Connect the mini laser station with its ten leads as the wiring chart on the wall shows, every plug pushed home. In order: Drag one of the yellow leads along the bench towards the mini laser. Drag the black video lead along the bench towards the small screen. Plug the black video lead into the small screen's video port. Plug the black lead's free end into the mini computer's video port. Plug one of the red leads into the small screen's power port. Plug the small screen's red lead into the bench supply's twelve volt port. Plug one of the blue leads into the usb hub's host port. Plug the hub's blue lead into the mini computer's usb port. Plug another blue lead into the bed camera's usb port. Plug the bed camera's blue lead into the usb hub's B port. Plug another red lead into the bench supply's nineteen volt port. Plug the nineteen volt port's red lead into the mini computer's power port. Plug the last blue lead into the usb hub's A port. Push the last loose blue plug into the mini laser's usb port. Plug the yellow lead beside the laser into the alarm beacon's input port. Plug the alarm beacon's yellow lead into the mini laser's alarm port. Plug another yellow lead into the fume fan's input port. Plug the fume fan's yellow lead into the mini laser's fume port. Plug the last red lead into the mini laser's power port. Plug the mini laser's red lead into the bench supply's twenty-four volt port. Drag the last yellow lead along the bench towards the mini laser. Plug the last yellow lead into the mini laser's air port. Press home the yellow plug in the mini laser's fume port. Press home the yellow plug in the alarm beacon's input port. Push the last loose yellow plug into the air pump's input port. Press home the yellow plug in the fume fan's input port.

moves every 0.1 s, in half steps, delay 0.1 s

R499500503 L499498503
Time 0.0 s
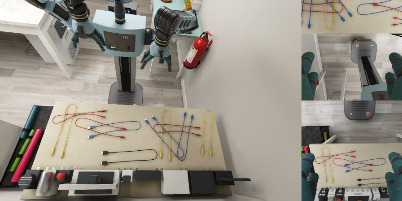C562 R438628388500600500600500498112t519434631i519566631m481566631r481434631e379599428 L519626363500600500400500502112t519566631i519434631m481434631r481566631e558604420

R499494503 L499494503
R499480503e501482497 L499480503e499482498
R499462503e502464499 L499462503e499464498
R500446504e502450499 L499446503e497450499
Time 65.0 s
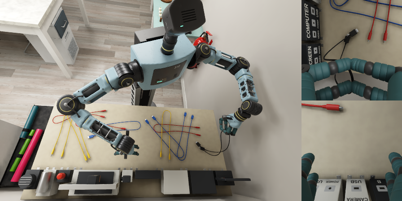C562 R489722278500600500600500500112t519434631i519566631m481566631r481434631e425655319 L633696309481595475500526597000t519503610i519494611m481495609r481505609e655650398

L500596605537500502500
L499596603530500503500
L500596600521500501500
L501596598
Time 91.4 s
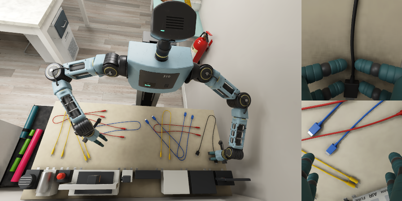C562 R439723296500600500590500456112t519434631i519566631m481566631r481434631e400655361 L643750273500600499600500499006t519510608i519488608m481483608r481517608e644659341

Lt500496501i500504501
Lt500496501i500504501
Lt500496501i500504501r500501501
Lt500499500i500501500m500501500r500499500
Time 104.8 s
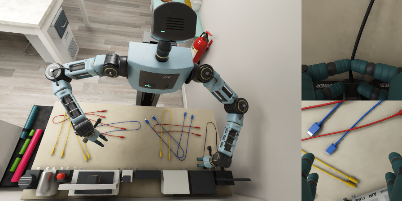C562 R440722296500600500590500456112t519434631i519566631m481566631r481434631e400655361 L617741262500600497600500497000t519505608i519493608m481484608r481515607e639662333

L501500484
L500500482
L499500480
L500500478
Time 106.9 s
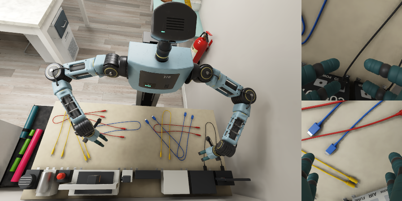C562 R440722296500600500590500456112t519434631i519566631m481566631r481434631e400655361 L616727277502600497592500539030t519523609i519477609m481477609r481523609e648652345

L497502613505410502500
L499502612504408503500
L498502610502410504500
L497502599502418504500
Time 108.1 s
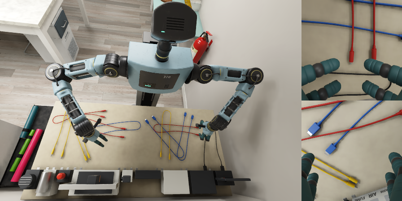C562 R440722296500600500590500456112t519434631i519566631m481566631r481434631e400655361 L615727311500600501517499598030t519523609i519477609m481477609r481523609e653637367

hold
L502500504
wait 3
L493526504500502500500t500495500i500505500m500505500r500496500
L487556504498506501500t500497499i500505498m500505498r500495498
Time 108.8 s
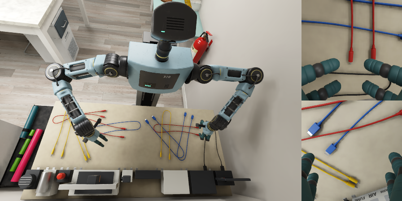C562 R440722296500600500590500456112t519434631i519566631m481566631r481434631e400655361 L616727311500600501517499598030t519523609i519477609m481477609r481523609e653637367

L484588503498508501500t500496500i500504500m500504500r500496500
L487600504498508501500t500496498i500507497m500507497r500493497
L491592504t500500501i500500501m500500501r500500501
L495572504t500500501i500500501r500501501
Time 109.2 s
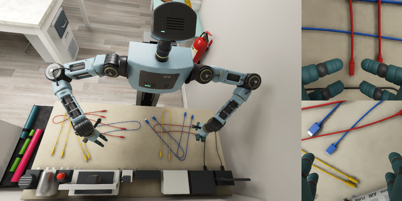C562 R440722296500600500590500456112t519434631i519566631m481566631r481434631e400655361 L613740311500600501521499598021t519519608i519482608m481482608r481518608e653643362

L497544504t500501501
Li500499501m500499501
hold
hold
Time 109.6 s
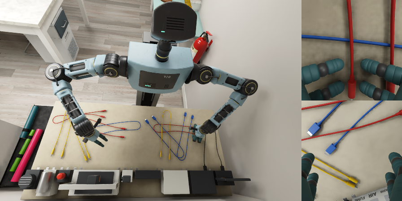C562 R440722296500600500590500456112t519434631i519566631m481566631r481434631e400655361 L613749312500600500522500598020t519519609i519482609m481482609r481518609e652648359

hold
L499504503t500495501i500504501m500504501r500496501
hold
L499506503i500505500m500504500r500496500
Lt500495500i500505500m500505500r500495500
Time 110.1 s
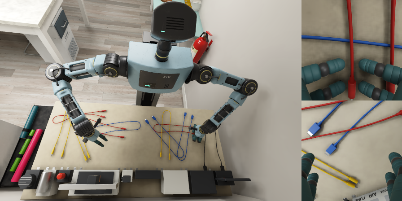C562 R439722296500600500590500456112t519434631i519566631m481566631r481434631e400655361 L612749312500600500522500597013t519514609i519485609m481485609r481515609e652649359

Lt500495500i500505500
Li500504501m500504501r500496501
Lt500496501i500504501m500499501r500501501
Lt500496501i500504501
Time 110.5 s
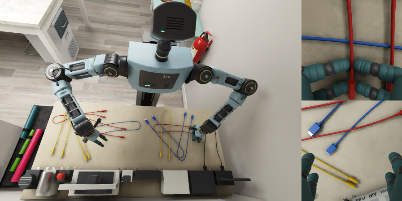C562 R439723296500600500590500456112t519434631i519566631m481566631r481434631e400655361 L612750312500600500522500597003t519509608i519490608m481488608r481512608e652649358

Lt500495500i500505500
Lt500499500i500501500
Lt500497498i500505497m500505498r500495498
Lt500495495i500509493m500510494r500490494
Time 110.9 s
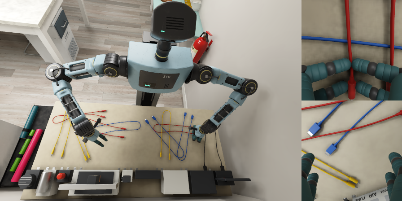C562 R439722296500600500590500456112t519434631i519566631m481566631r481434631e400655361 L612750312499600500522500597000t519507609i519491609m481487609r481513609e652649359

Lt500493494i500512491m500512492r500488492
hold
hold
hold
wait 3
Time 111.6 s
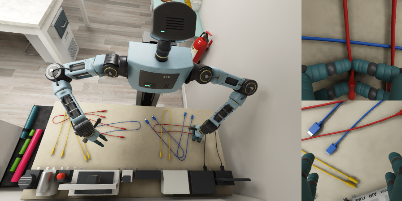C562 R439722296500600500590500456112t519434631i519566631m481566631r481434631e400655361 L612750312500600500522500597000t519507608i519492608m481490607r481511607e652649358

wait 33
Li500510493
hold
hold
hold
hold
hold
hold
hold
hold
R538498495500488500500t500511500i500490500m500490500r500511500 L502468504
R576500487500474500500t500512500i500488500m500488500r500512500 L502436504500504500500
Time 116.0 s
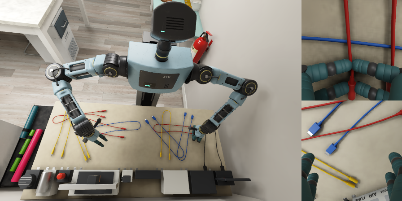C562 R440722296500600500590500456112t519434631i519566631m481566631r481434631e400657360 L612750312500600500522500597000t519507608i519493607m481490607r481511607e652648359

R616498479500460500500t500511500i500489500m500489500r500511500 L503412501500518500500
R639500474500452500500t500511499i500490499m500490499r500510499 L504410498500536500500
R653498472500448500500t500511499i500489500m500489500r500511500 L510410484499558498500
R658498472498446501500t500511494i500489496m500489496r500511496 L521414465499572498500
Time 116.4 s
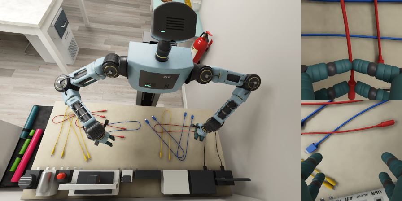C562 R460723292500600500598500479085t519450631i519552631m481552631r481448631e412676348 L613736311500600500535500594000t519506608i519493607m481490607r481511607e653640364

R659498471497446499500t500514486i500488490m500488490r500512489e599552398 L535438439502580499500
R658498472499446498500t500516482i500485484m500485484r500515484e598524396 L548466416502582499500
R657498470499446498500t500513486i500485484m500485484r500515484e601504397 L555492402500582500500
R655498471499446498500t500509490i500488487m500488487r500512487e603488401 L557506399499582498500
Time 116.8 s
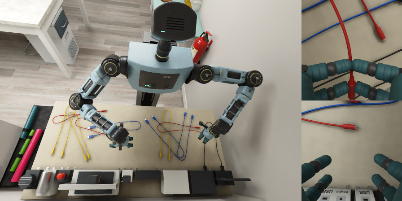C562 R484723288500600500600500508056t519466619i519538624m481538624r481462623e425682334 L618726302501600500570500572000t519506608i519493607m481490607r481511607e653640363

R654498474499446498500t500509495i500491491m500491491r500509491 L557514399497582499500
R654498474499446498500t500509498i500492495m500492495r500508495 L556516401497580499500
R654498474499446498500t500503499i500492497m500492497r500508497 L547520410497574499500
R654500474498448496500t500503500i500498499m500498499r500503499 L539526421496562497500
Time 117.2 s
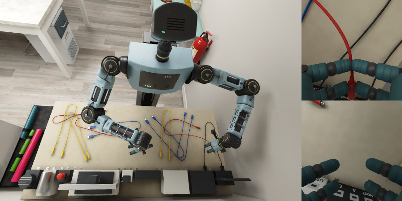C562 R512722282499600501592501540030t519478609i519525610m481525610r481475610e446681318 L629728284500600500595500530000t519506608i519493607m481490607r481511607e651648353

R652500475498448496500t500501499i500499499m500499499r500501499 L527538429496542497500
R648500475498448496500t500504498i500496497m500496497r500504498 L519550435496524497500
R629498477498454496500t500501500i500497500m500497500r500503500 L509552446
R605498482498464496500t500503499i500495498m500495498r500505498 L504546462
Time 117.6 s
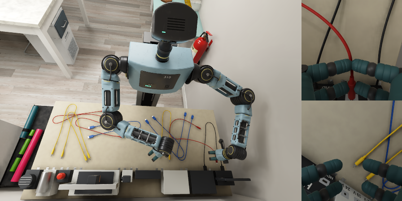C562 R542722277498600501571501570022t519482608i519520608m481520608r481480608e477673310 L635736269499600499600501500000t519506607i519494607m481490607r481511607e645658341

R564498491498478496500t500499501i500501501m500501501r500500501 L499528480
R528500498i500500501m500500501 L496512493
Rr500499501
L496498502
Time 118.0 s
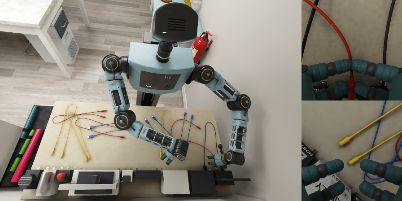C562 R553722275499600500561501579021t519482609i519519608m481519608r481482608e485670310 L636741265500600499600500499000t519506607i519494607m481490607r481511607e643660338

hold
hold
hold
hold
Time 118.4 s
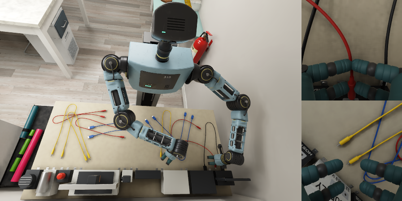C562 R553722275500600500562500579021t519481609i519519609m481519609r481482609e485670310 L635741265500600498600500499000t519506607i519494607m481490607r481511607e643660338

R496500500
hold
hold
hold
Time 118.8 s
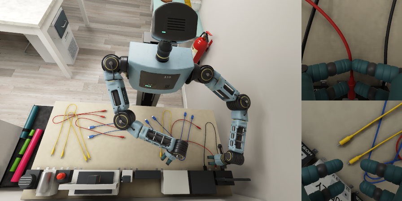C562 R553723275500600500562500579021t519481609i519519609m481519609r481482609e485670310 L635741265500600498600500499000t519506607i519494607m481490607r481511607e643660338

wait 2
L498498501
L496496497503500501500
L496496495
L495496494504500500500
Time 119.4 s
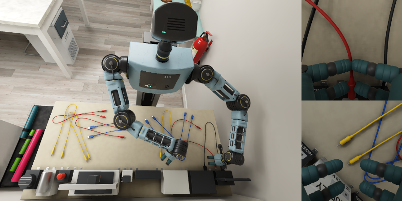C562 R553723275500600500562500579021t519481609i519519609m481519609r481482609e485670310 L635741265500600499600500499000t519506607i519494607m481490607r481511607e643660338

L496498493
L496498491
L498498492
L498498492
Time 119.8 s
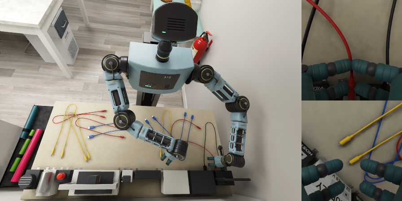C562 R553723275500600500562500579021t519481609i519519609m481519609r481482609e485670310 L635741263500600501600500499000t519506608i519494607m481490607r481511607e641661335

L497498490
R499498503 L497498488
L497498488
hold
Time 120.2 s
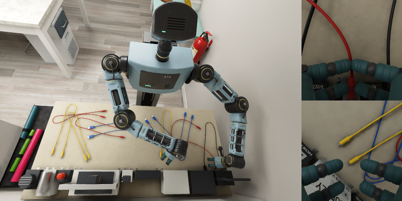C562 R553722275500600500562500579021t519481609i519519609m481519609r481482609e485670310 L635741262500600501600500499000t519506608i519494607m481490607r481511607e640662334

L498498492
hold
hold
L497498499t500494496
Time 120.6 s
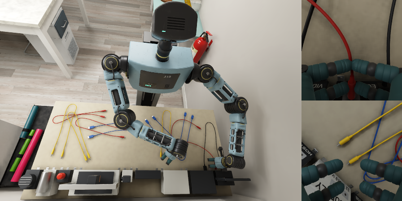C562 R553722275500600500562500579021t519481609i519519609m481519609r481482609e485670310 L635741262500600500600500499000t519506608i519494607m481490607r481511607e640662334

L497498504t500497498i500505496m500507496r500493496
Lt500504500i500497499m500500499r500499499
L497500504t500508501i500492501m500496501r500504501e501494497
L498504514t500509501i500491501m500495501r500504501
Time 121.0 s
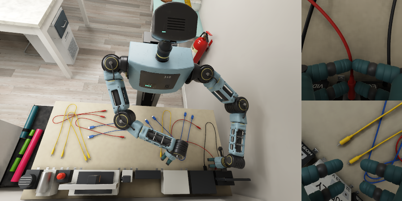C562 R553723275500600500562500579021t519481609i519519609m481519609r481482609e485670310 L635741262500600500600500499003t519510608i519491607m481488608r481512608e640662334

L498508523t500507501i500492502r500504501
L496506524498500501500t500502501i500497501m500498501r500502501
L499502516
Lt500499500
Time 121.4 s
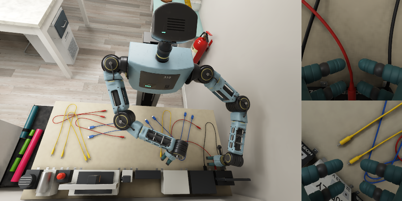C562 R553722275500600500562500579021t519481609i519519609m481519609r481482609e485670310 L635743265500600500600500499015t519516609i519484609m481485609r481515609e642661336

hold
hold
hold
hold
L496498502
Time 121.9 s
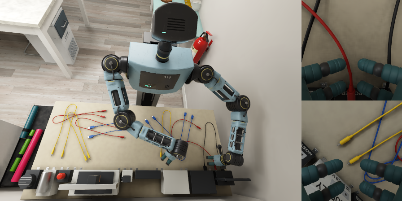C562 R553723275500600500562500579021t519481609i519519609m481519609r481482609e485670310 L635743265500600500600500499014t519515609i519485609m481484609r481516609e642660337

hold
L496498502
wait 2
Lt500495500i500505500m500505500r500495500
hold
Lt500495500i500505500m500505500r500495500
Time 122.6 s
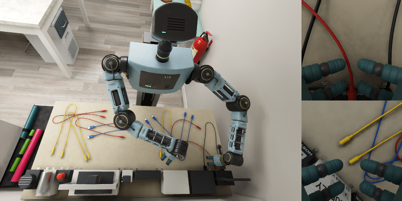C562 R553722275500600500562500579021t519481609i519519609m481519609r481482609e485670310 L634743265500600500600500499013t519514609i519485609m481485609r481515609e642660337

Lt500495500i500505500m500505500r500495500
Lt500495500i500505500m500505500r500499500
Lt500495500i500505500m500500499
L499496503t500495500i500505500m500499499
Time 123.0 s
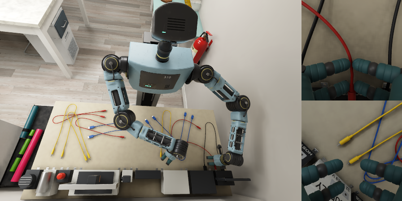C562 R553722275500600500562500579021t519481609i519519609m481519609r481482609e485670310 L635743265500600500600500499001t519508609i519491609m481490610r481511610e642660337

L499492503t500494499i500506499r500500499
L500490500t500497497i500504497m500505498r500496497
L497492495t500495494i500508493m500509495r500492494
L497494490i500509493m500510495r500491495
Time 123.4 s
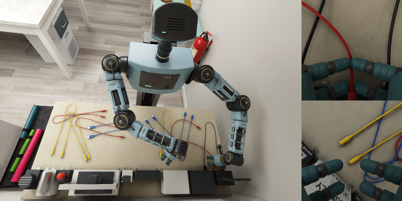C562 R553723275500600500562500579021t519481609i519519609m481519609r481482609e485670310 L635742265500600500600500499000t519506611i519492611m481490609r481511610e642660337

L497496486t500493494i500510492m500509494r500490494
L497498481500500500500t500492494i500511492m500511493r500489493
L498498479i500512490m500512491r500488491
L498498477t500491492i500514489m500514489r500486489
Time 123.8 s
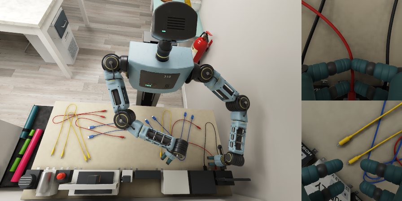C562 R553722275500600500562500579021t519481609i519519609m481519609r481482609e485670310 L635742265500600500600500499000t519506609i519493609m481492609r481510609e642661336

L497498481t500490492
Li500514489r500486489
hold
hold
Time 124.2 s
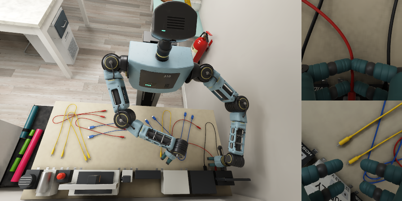C562 R553722275500600500562500579021t519481609i519519609m481519609r481482609e485670310 L635742263500600500600500499000t519505609i519494609m481492609r481509609e641661335

R470502497 L497496495
R437502498 L497496504t500494494i500510491m500511491r500489491
R402502499502500499500 L496496506t500503497i500500496m500501496r500498496
R377502502 L495490504t500511500i500490500m500492500r500507500
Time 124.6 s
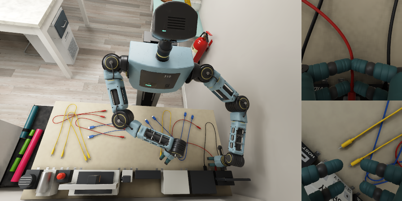C562 R549722275500600499562501579021t519481609i519519609m481519609r481482609e480671310 L635742264500600499600500499000t519505609i519494609m481492609r481509609e641661335

R365500506 L496460506t500513501i500488501m500489501r500509500
R359498509 L496428515500498500500t500512501i500488501m500489501r500509500
R359498509 L486416540500486500500t500505501i500494501m500494501r500506500
R362498509 L473426567502470499500t500501500m500498500r500502500
